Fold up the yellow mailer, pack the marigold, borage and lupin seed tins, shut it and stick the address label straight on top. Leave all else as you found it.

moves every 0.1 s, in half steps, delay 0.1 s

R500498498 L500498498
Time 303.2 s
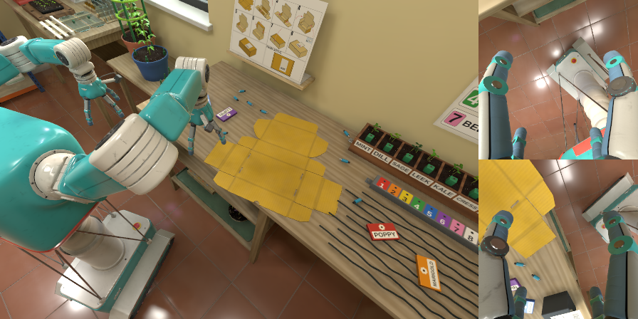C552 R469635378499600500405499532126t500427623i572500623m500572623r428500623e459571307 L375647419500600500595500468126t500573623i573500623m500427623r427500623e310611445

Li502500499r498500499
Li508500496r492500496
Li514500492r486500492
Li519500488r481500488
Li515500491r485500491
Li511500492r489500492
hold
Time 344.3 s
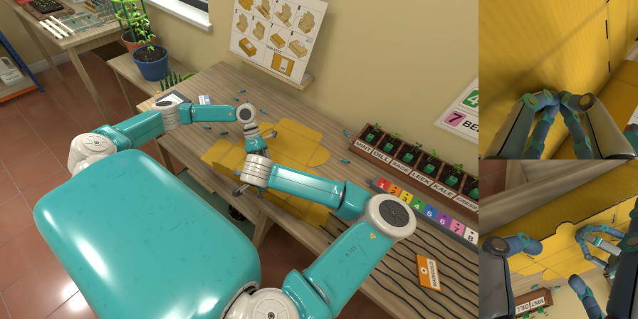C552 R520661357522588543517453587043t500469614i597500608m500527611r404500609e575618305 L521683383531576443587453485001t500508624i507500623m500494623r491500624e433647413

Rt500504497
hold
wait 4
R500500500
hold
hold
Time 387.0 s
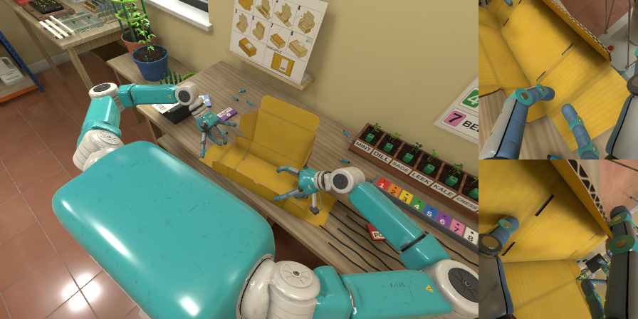C552 R541671360442571539442430541104t500435623i579500621m500553623r398500602e601628272 L483672401556574462445500417126t500601604i515500623m500402607r485500623e381639420

L529532479494500494500
L529516479498500498500
L523506485
L512500493
hold
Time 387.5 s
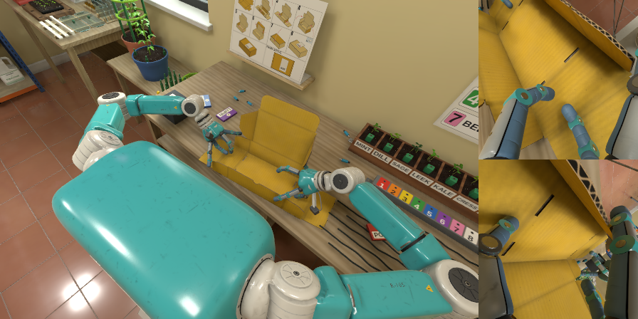C552 R541671360442571539442430541104t500435623i579500621m500553623r398500602e601628272 L489677397559571461445500417126t500601603i515500623m500401606r485500623e385645420

L500498500
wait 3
Rt500497501i505500497
Rt500501502i508500495
Rt500503503i509500494
Rt500501502i507500495
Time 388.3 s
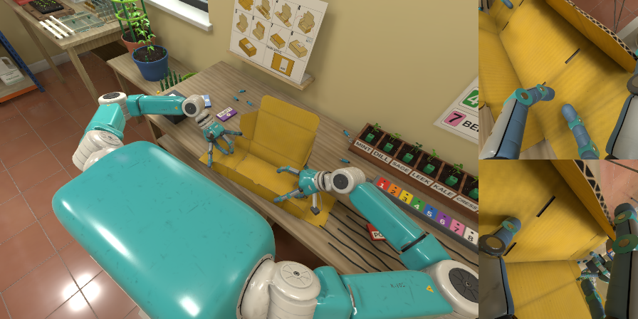C552 R541671359442572539441431541102t500437624i584500618m500553623r398500603e601628272 L489677397559571461445500417126t500601603i515500623m500401606r485500623e386645420

Rt500496500i503500498
Rt500489497i497500502
hold
hold
hold
hold
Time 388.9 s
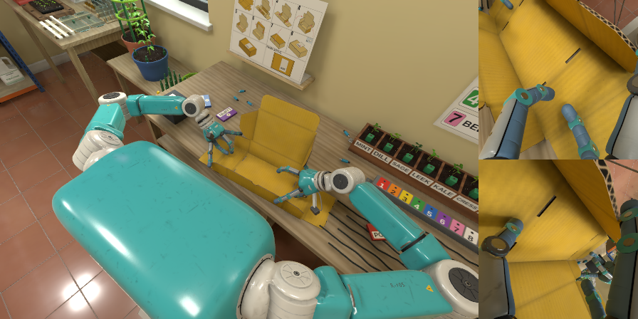C552 R541671359442572539441430540100t500439626i587500616m500553623r398500603e601628272 L489677397559571461445500417126t500602603i515500623m500401606r485500623e386645420

R496510500502498502500t500485494 Lm500499499
Rt500477490
Rt500474488
Rt500475489
Rt500478490
Rt500481492
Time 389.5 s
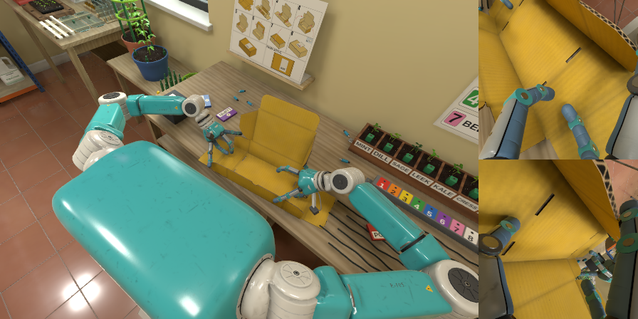C552 R540671360442571540442429540103t500436623i587500616m500553623r398500603e601628272 L489677397559571461445500417126t500602603i515500623m500400605r485500623e386645420

hold
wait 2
Rt500504504r504500504
Rt500511505
Rt500514506
Rt500509504i497500502
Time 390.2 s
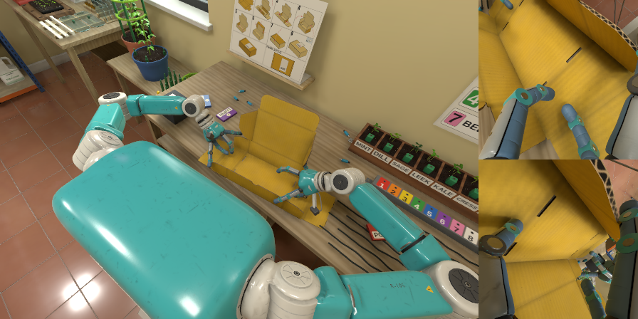C552 R541672360442571540441430540097t500442626i587500616m500553623r399500603e601628272 L489677397559571461445500417126t500602603i515500623m500400605r485500623e386645420

Rt500491499i498500502
Rt500486496
hold
Rt500475490r505500505
Rt500471488
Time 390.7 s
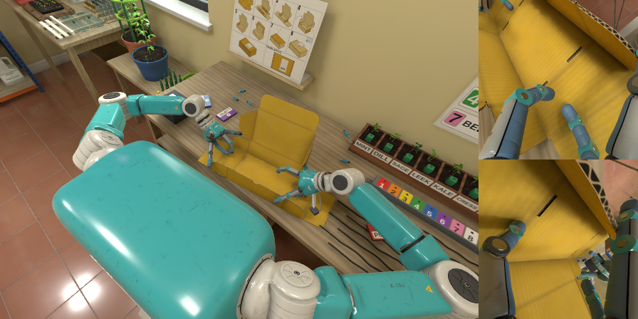C552 R541672360442571540441429539097t500442626i587500616m500553623r398500603e601628272 L489677397559571461445500417126t500602603i515500623m500400605r485500623e386645420

Rt500472488r505500505
Ri497500502
Rt500477490i497499502
Rt500479491i501500499
Rt500483493i503500498
Rt500487496i505500497
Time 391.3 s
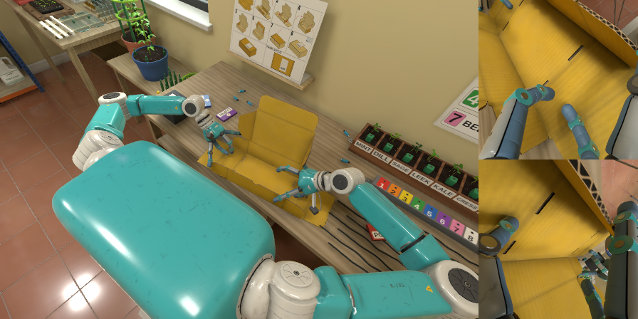C552 R540671360442571541442429540104t500435622i585500617m500553623r400500605e601628272 L489677397559571461445500417126t500602603i515500623m500400605r485500623e386645420

Rt500493499i502500498
Rt500499501i499500501
Rt500503503i497500502
hold
hold
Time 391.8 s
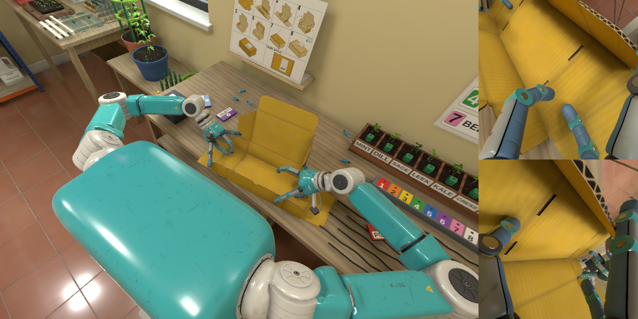C552 R541671360442571540441430540102t500437623i587500616m500553623r400500605e601628272 L489677397559571461445500417126t500602603i515500623m500400605r485500623e386645420

hold
Rt500486496i503500498r505500505
Rt500482494i504500497
Rt500479492i506500496
Rt500477490i505500496
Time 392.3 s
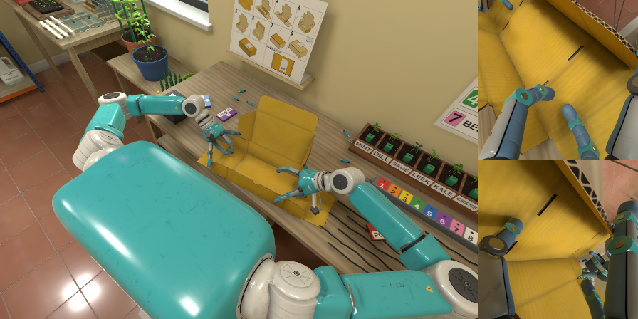C552 R541671360442571540441430539101t500438625i587500616m500553623r401500606e601628272 L489677397559571461445500417126t500602603i515500623m500400605r485500623e386645420

Rt500476489
Ri499500500
hold
Lt500495505
Lt500474519m500507506
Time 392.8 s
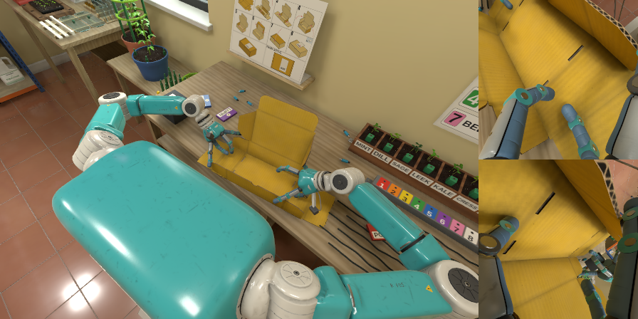C552 R540671360442571541442429540104t500435622i589500614m500553623r401500606e601628272 L489677397559571461445500417126t500602602i515500623m500400605r485500623e386645420

Lt500479516m500516513
Lt500491507m500513511
Lt500499501m500515510
Lt500488506m500515508
Lt500482507m500518509
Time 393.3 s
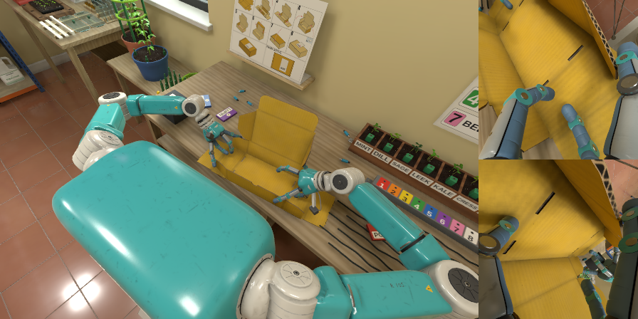C552 R540671360442571541442429540104t500435622i588500614m500553623r401500606e601628272 L489677397559571461445500417126t500586616i515500623m500415618r485500623e386645420

Lt500472510m500519508
Lt500467507m500519506
Lt500465503m500512503
Lt500471500
Lt500486497
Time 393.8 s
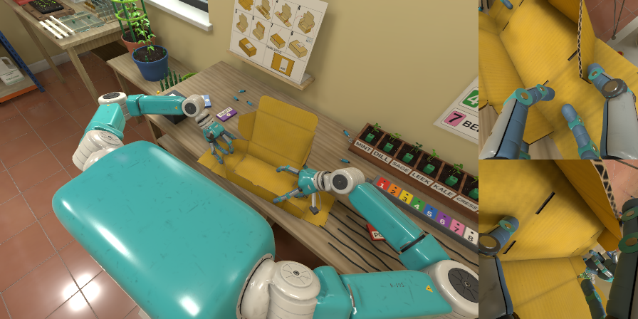C552 R540671360442571541442429540104t500435622i588500614m500553623r401500606e601628272 L489677397559571461445500417095t500548628i515500623m500439628r485500623e386645420

Lt500502495m500502501
hold
hold
hold
L500496498
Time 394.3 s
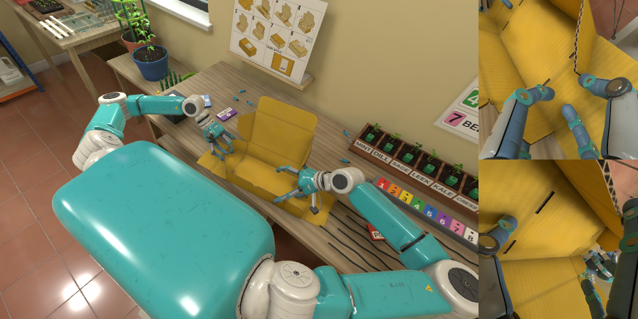C552 R540671360442571540441430540105t500434622i589500614m500553623r401500606e601628272 L489677397559571461445500417086t500540623i515500623m500441629r485500623e386645420

hold
R500514496 L502496498
hold
hold
hold
Lt500503501m500493497
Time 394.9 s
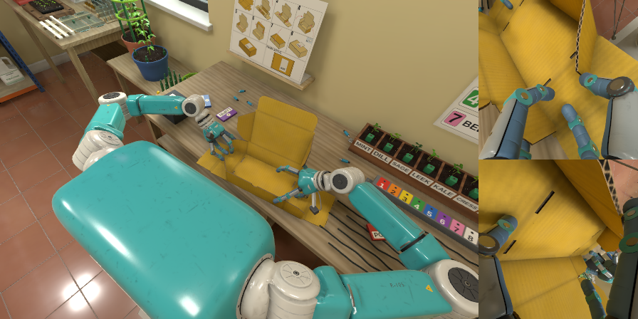C552 R540671360442571540441430540106t500433622i589500614m500553623r401500606e601628272 L489677397559571461445500417086t500541623i515500623m500441629r485500623e386645420

Lt500505501m500494497
Lt500507501
Lt500506501m500497498
hold
Lt500501500
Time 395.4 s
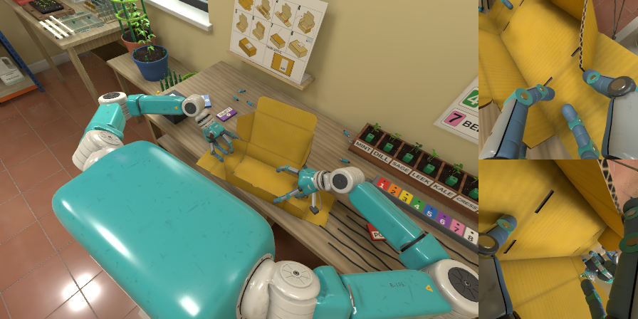C552 R540671360442571540441430540106t500433621i589500614m500553623r402500607e601628272 L489677397559571461445500417098t500547624i515500623m500435626r485500623e386645420

Lt500496499
Lt500493498
Lt500490498
Lt500491498
Lt500497500
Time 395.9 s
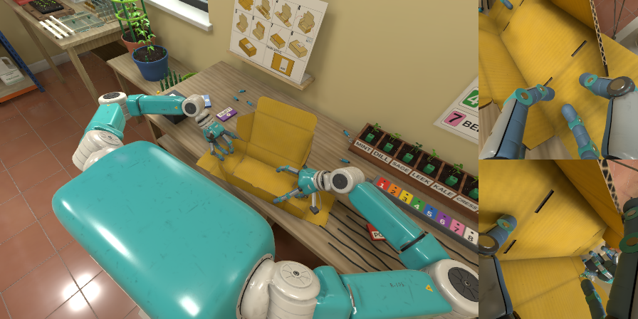C552 R540671360442571540441430540106t500433621i589500614m500553623r402500607e601628272 L489677397559571461445500417090t500538622i515500623m500434625r485500623e386645420

Lt500504501
Lt500506502m500499498
Lt500505501m500508501
Lm500509501
Lm500511501
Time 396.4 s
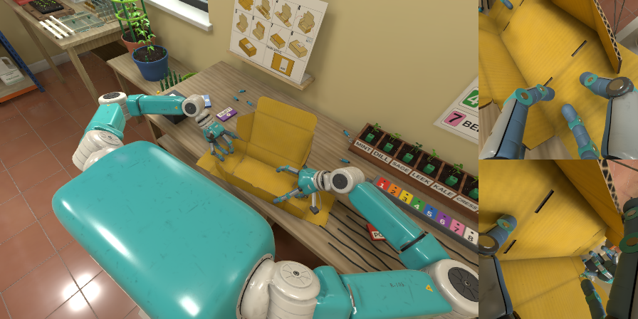C552 R540671360442571540441430540106t500433621i589500614m500553623r402500607e601628273 L489677397559571461445500417091t500542623i515500623m500437625r485500623e386645420

Lm500509500
Lm500510500
Lm500512500
Lm500514500
Lm500514499
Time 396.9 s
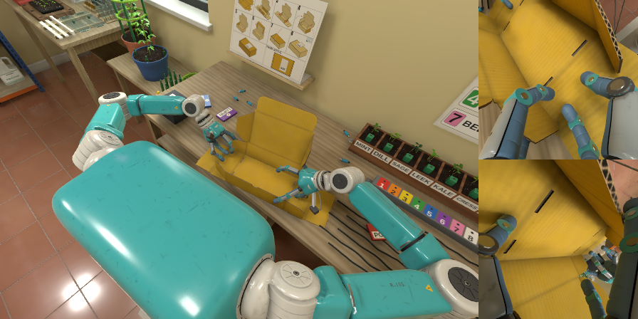C552 R540671360442571540441430540106t500433621i589500614m500553623r402500607e601628273 L489677397559571461445500417080t500543623i515500623m500450625r485500623e386645420

Rt500505504i494500505 Lm500512499
Rt500512506 Lm500508498
Rt500514506 Lm500504498
Rt500512505i493500505 Lm500500497
Rt500498501i491500506r505500504 Lm500497497
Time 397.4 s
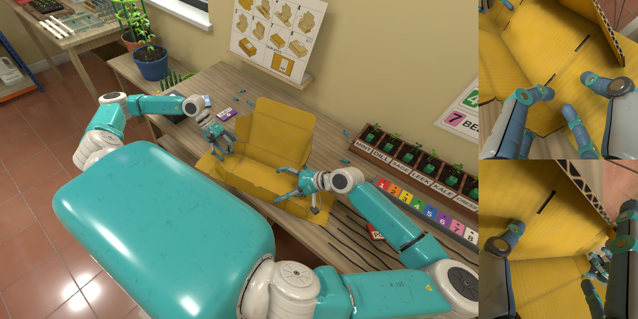C552 R541672360442571539440430539095t500444627i587500616m500553623r401500606e601628273 L489677397559571461445500417070t500543623i515500623m500459624r485500623e386645420

Rt500489497 Lm500496497
Lm500496498
Rt500480492i507500495 Lm500498500
Rt500475490i512500491r505500504 Lm500501503
Rt500471488i515500488 Lm500507504
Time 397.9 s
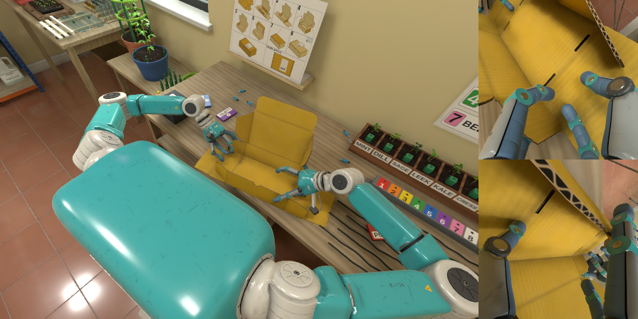C552 R540671360441571540441429538099t500440625i587500616m500553623r402500606e601629272 L489677397559571461445500417076t500543623i515500623m500453622r485500623e386645420

Rt500472488
Rt500475489i501500500 Lm500505501
Rt500477490i494500505 L502498496m500501500
L504498492500498500500m500499499
Rt500497501i494500505 L511500482498496498500m500498498
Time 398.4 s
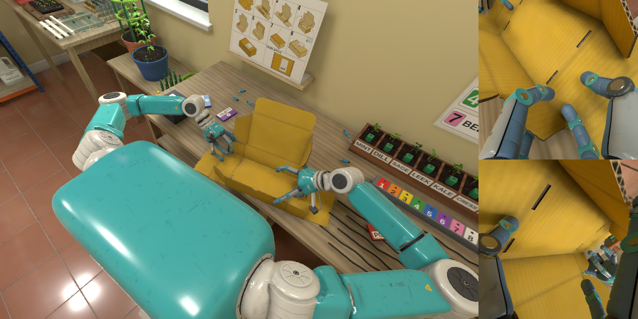C552 R540671360441571540441429539105t500434622i593500611m500553623r404500608e601628273 L489677397559571461445500416071t500543623i515500623m500458624r485500623e386645420

Rt500502502i494500505r503500502 L515500473498496498500m500497498
Rt500506504i494500505 L520500467500494500500m500498497e518504505
Rt500504503i493500505r503500502 L524500465500494498500m500500498e524504505
Rt500501502i491500506r503500502 L528500465498494498500m500505499
Rt500491498i492500506 L534500468m500509501
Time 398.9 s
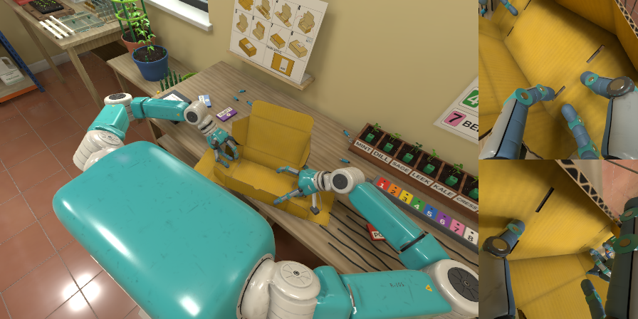C552 R541672360442572539440430539096t500443627i588500615m500553623r406500610e601628272 L495678389562569464450500413076t500543623i515500623m500453621r485500623e392647421

L540502468m500508503
L543502470500500498500m500507503
L545502472m500507503
Rt500480493i503500498 L541502474m500510502
Rt500471488 L529502479498502500500m500513500
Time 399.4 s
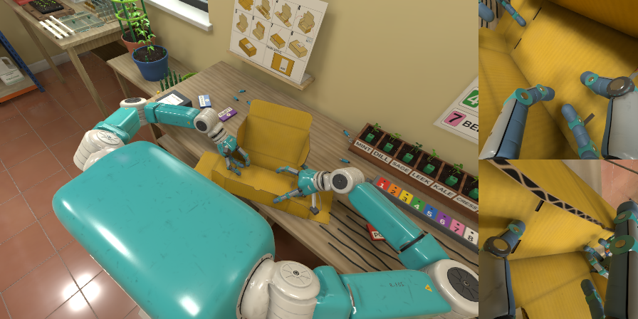C552 R540672360442571539441430539098t500441626i585500617m500553623r407500610e601628272 L505678382564568465451501413075t500543623i515500623m500454625r485500623e402651421

Rt500472487 L517502487m500514498
Rt500474487 Lm500509498
Ri498500502 L498500500m500504498
Rt500483492i495500503 L479498511m500499497
L461498522502502502500m500496497
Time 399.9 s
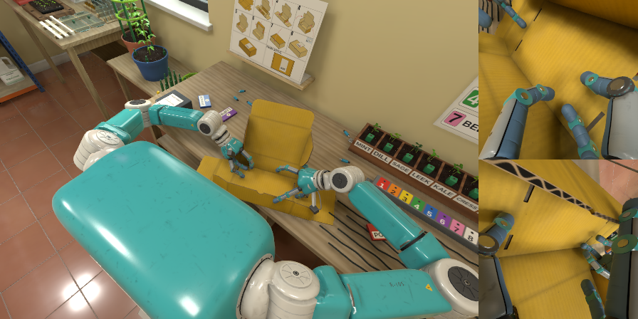C552 R540671360442571539440430540109t500430621i588500615m500553623r407500610e601628273 L506679381564568464451500413070t500543623i515500623m500459623r485500623e404652421

L446496532502500502500m500495497
L440494537502500504500m500496500
L440488537502500506500m500499501
L442478535506500510500m500501502
L442466533509500516500
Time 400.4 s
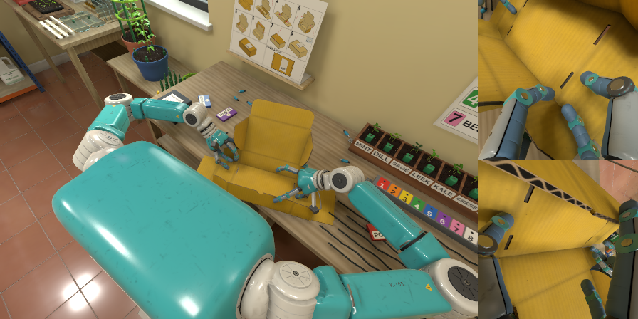C552 R540671360442572539440430539109t500430621i586500616m500553623r406500610e601628273 L490676391560572466451500413074t500543623i515500623m500455622r485500623e387644421

L449458530511502521500
L461462522511502519500
L477476515507500512500m500501500
L490488508
hold
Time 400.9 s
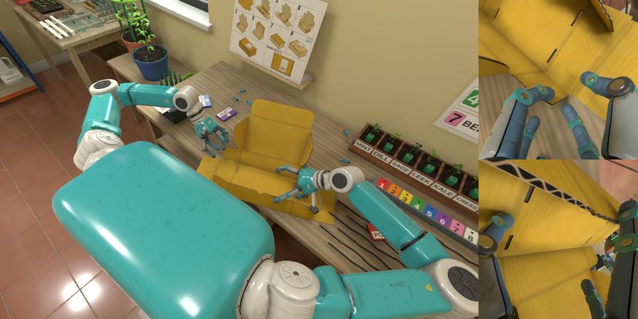C552 R540671360442572539440430539109t500430621i586500616m500553623r406500610e601628273 L481669396551581471451500413073t500543623i515500623m500457623r485500623e383634422

L502498500500500502500
hold
hold
hold
Lt500507500m500494500
Lt500513501m500487500
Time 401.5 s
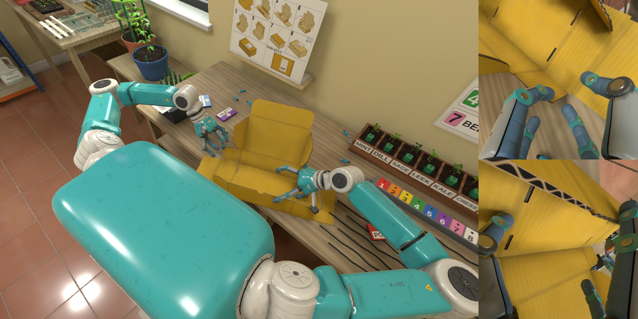C552 R540671360442572539440430539109t500430621i586500616m500553623r406500610e601628273 L481669396550582471451500413075t500544623i515500623m500456623r485500623e384633422

Lt500516500m500482499
Lt500523495m500481497
Lt500526492m500481496
Lt500522492m500482494
Lt500514495m500483494
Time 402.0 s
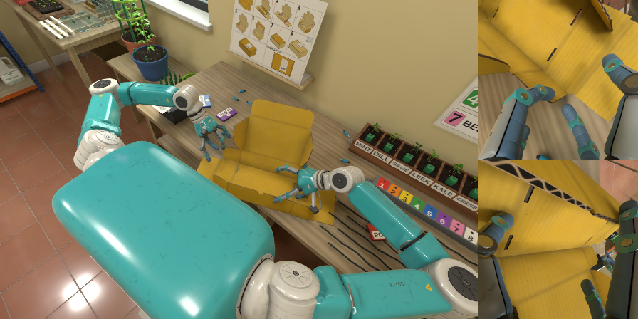C552 R540671360442572539440430539109t500430621i586500616m500553623r406500610e601628273 L481669396550582471451500413126t500577617i515500623m500430620r485500623e384633422

Lt500510496m500486494
Lt500508497m500490496
Lt500508496m500492497
Lt500508495m500494497
Lt500508495m500494497
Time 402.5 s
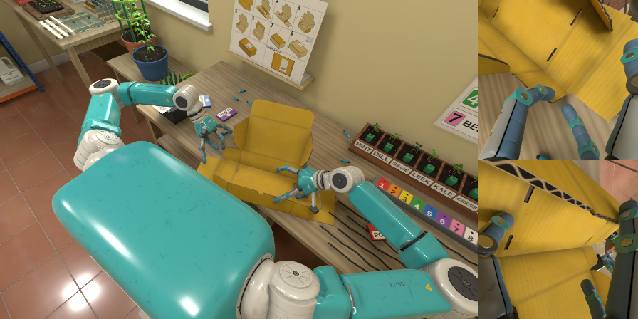C552 R540671360442572539440430539109t500430621i586500616m500553623r406500610e601628273 L481669396550582471451500413126t500590612i515500623m500414614r485500623e384633422

L500498498t500507495m500494497
L498498494t500506495
L497498488500498498500t500506495m500495497
L495498480498494496500m500495497
L491498474496494494500m500495496
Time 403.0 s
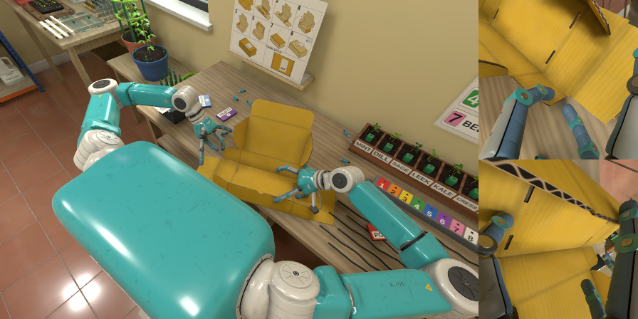C552 R540671360442572539440430539109t500430621i586500616m500553623r406500610e601628273 L480669394551581472452500412126t500601604i515500623m500407610r485500623e383633422

L489498471496494494500t500499500m500496497
L491498470496494494500t500499500
L500502468496494492500t500500499
L509508470496496492500t500504496
L525516471494498492500
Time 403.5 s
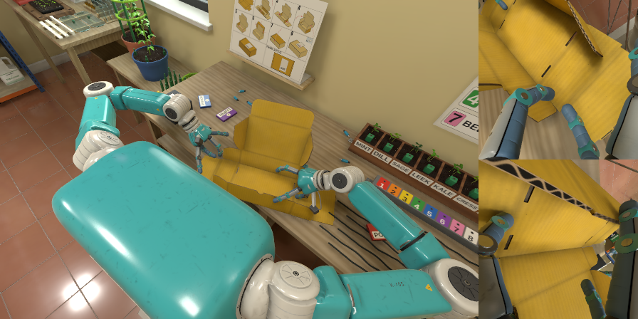C552 R540671360442572539440430539109t500429621i586500616m500553623r406500610e601628273 L479670385559576472457500410126t500596608i515500623m500402606r485500623e379636420

L541522470494498490500
L549520472496500492500
L551514476498500496500
L549508482498500498500t500502498
L545504486
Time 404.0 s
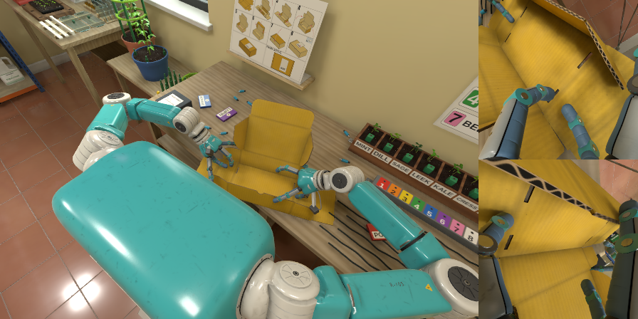C552 R540671360442572539440430539109t500430621i586500616m500553623r406500610e601628273 L492674378563571470458500409126t500600604i515500623m500402606r485500623e392647421

L534502496500502498500
L526500507500504498500
L519500519500506500500
L515498525500506500500
Rt500505505 L513498527500506500500
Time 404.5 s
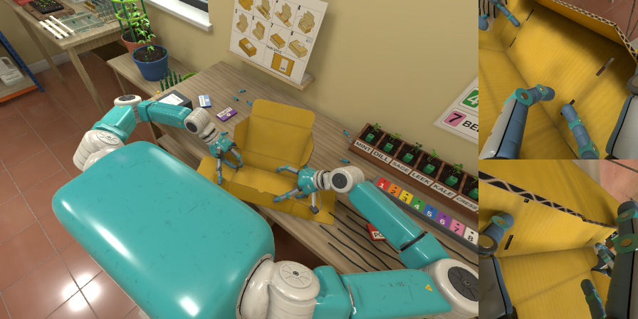C552 R540671360442572539440430540109t500430621i585500617m500553623r406500609e601628273 L498675380563571467454499411126t500603602i515500623m500402606r485500623e398648422

Rt500512506 L511498527502506500500e502488504
Rt500513506 L513500527502506498500e502488504
Rt500510504 L513500527500504498500
Rt500500501 L513498525500504500500
Rt500488497 L515498525502504500500
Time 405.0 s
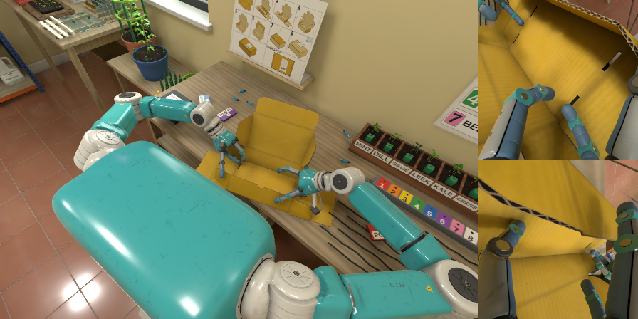C552 R541672360443572540440430539096t500442627i584500617m500553623r405500609e601628272 L500675386561570463449499414126t500603601i515500623m500402606r485500623e398646422

L515500525502504498500
L515500523502504498500t500498502
L513500519
Rt500480491 L509500514502502500500
Rt500478490 L508500510
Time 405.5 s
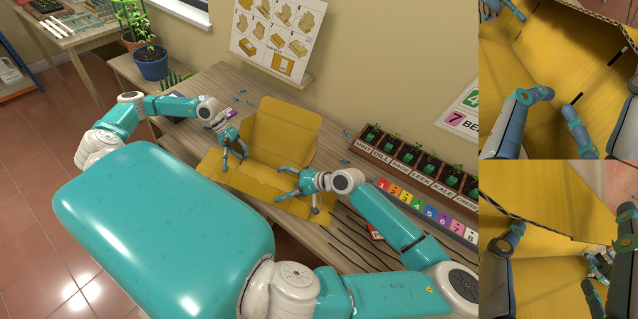C552 R541671360443571541441429539097t500442627i584500617m500553623r405500609e601628272 L503675391559571461445499416126t500602602i515500623m500402606r485500623e401646423

Rt500474489 Lt500499501
Rt500474489
Rt500477490 Lt500499502
hold
hold
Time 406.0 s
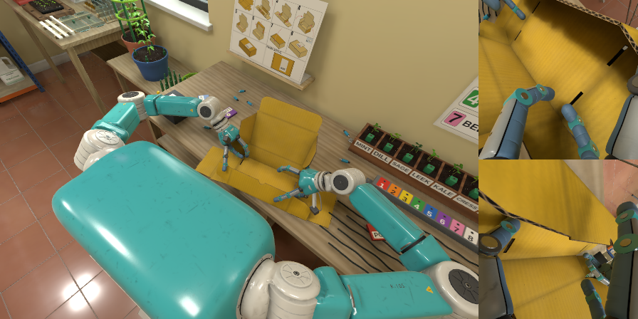C552 R541671360442570541442429540103t500436622i584500617m500553623r405500609e601628272 L503675392558571460444499417126t500604600i515500623m500402606r485500623e402645423

R496512496498498500500 Lt500496505
R496512496498500500500 Lt500496504
R496512496498502500500
R498512496500502500500
R498512496500504500500t500503503 Lt500499501
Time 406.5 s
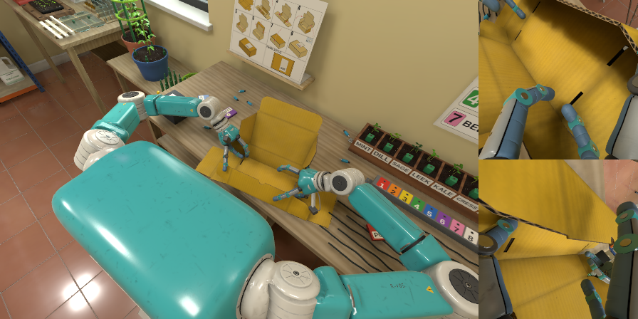C552 R541671361444571543443429542105t500434621i584500617m500553623r406500609e601628272 L503675392558571460444499417126t500602603i515500623m500402606r485500623e402645423

R498512496498506500500t500512506
R498512496498506502500t500513506
R498510500500506504500t500514505
R500506498500506504500t500499501i501500500
R500506498498506502500t500488497
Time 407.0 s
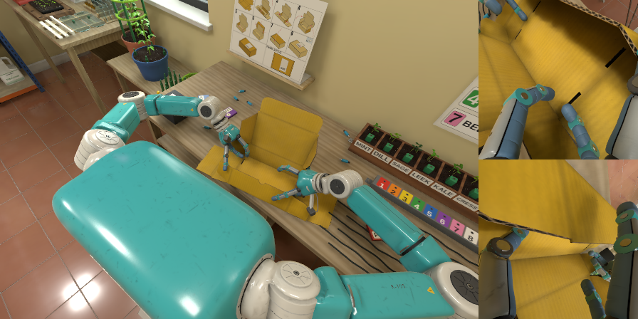C552 R541672361447571546445429545091t500448628i584500617m500553623r406500609e601627271 L504675392558571460444499417126t500602602i515500623m500402606r485500623e402645423

R500504498498504502500t500485496i501500499
Rt500472490i501500499
Rt500471489
Rt500471488
Rt500472488
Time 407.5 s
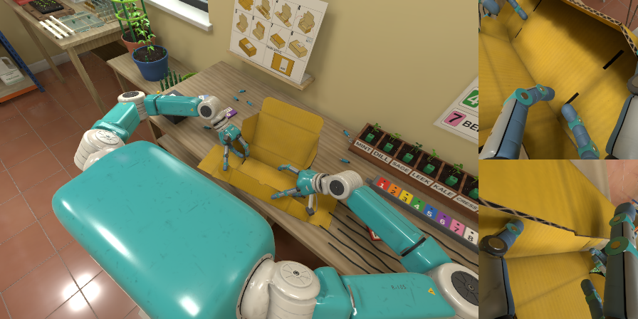C552 R541671361447570548447429546100t500439625i583500619m500553623r407500610e601627270 L504675392558571460445499417126t500602602i515500623m500402606r485500623e402645423

R502510496498500500500t500475489i507500495
Rt500477490
R502512494 Lt500499502
Rt500483493i506500495
Rt500488496i506500495 Lt500498502
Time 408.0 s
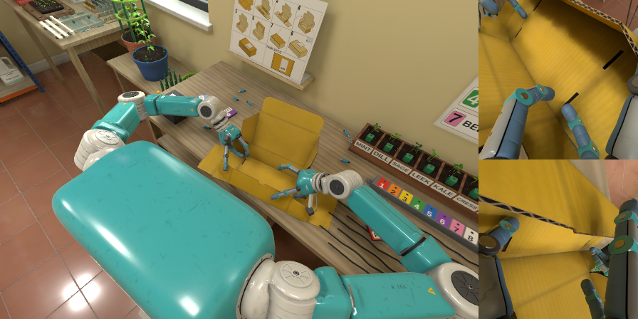C552 R541671361447570548448429547103t500435622i588500616m500553623r407500610e601627271 L504675392558571460445499417126t500602602i515500623m500402606r485500623e402645423

Rt500493499i506500495 Lt500497503
Rt500499502i506500495 Lt500496503
Lt500496503
Lt500496503
Lt500494503
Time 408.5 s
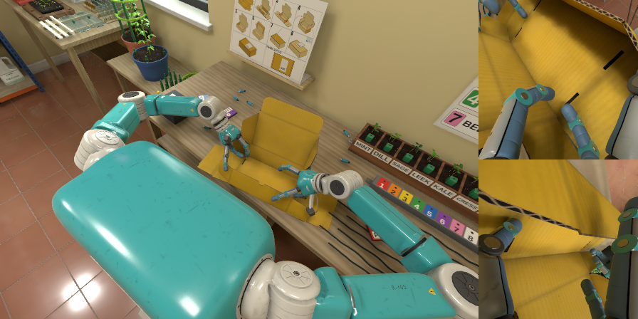C552 R541672361448571547447430547100t500438624i591500613m500553623r407500610e601627270 L504675392559571461445499417126t500599605i515500623m500402606r485500623e402645423

Lt500494503
Lt500494503
Lt500497502
Lt500501501
L500498500t500502500
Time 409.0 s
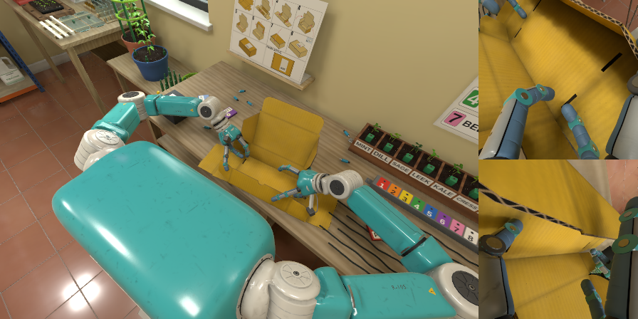C552 R542672361448571547446430547100t500439624i591500613m500553623r407500610e601627270 L504675392558571461445499417126t500595607i515500623m500402606r485500623e402645423

L492498500500496498500t500503499
L482498495500494500500t500503499
L470500493500492500500
L461500488500492500500t500498501
L455500488500492500500t500497502
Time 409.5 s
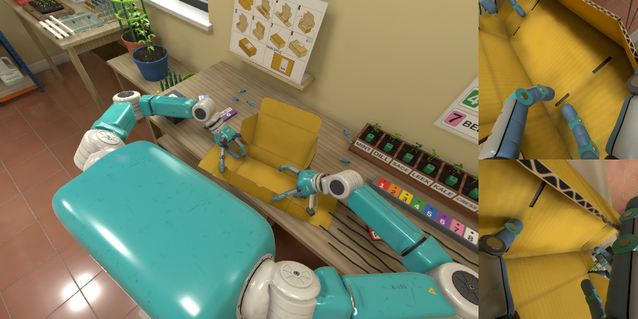C552 R541672361448571547446430547100t500439624i592500612m500553623r407500610e601627271 L499675391560571463449499414126t500600604i515500623m500402606r485500623e398645423

L457502488500492500500t500498501
L462506492
L468512496500498500500
L476516499
L484518499
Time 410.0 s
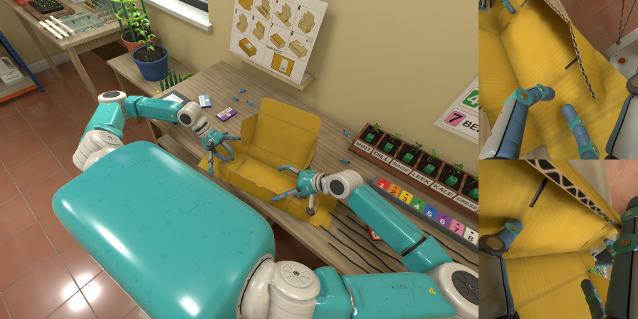C552 R541672361448571547446430547100t500439624i592500612m500553623r407500610e601627271 L489677389562571467453500412126t500598606i515500623m500402606r485500623e386644420

L492518498500500500500m500501501
L498518498
L500514498
L500512498r497500502
R500506498500498502500 Lr492500504
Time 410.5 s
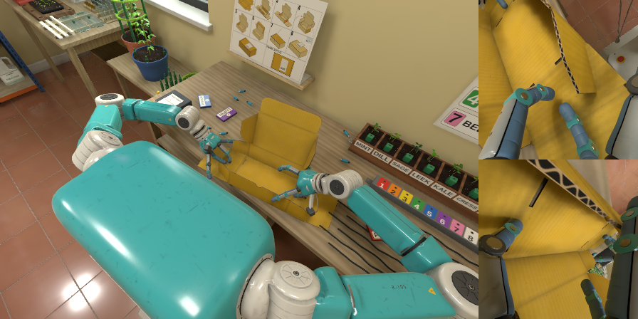C552 R541672361448571547446430547100t500439624i592500612m500553623r407500610e601627271 L487681389562571467453500412126t500598606i515500623m500402606r490500621e383645419

R502506496500494502500 Lr487500505
R504504496500492502500t500491498i506500494 Lm500500499r482500506
R506504494500490502500t500488497 Lr482500506
R506504494500488502500t500486496 Lr482500506
R506506492498488502500t500484495i506500494 Lm500496496r482500506
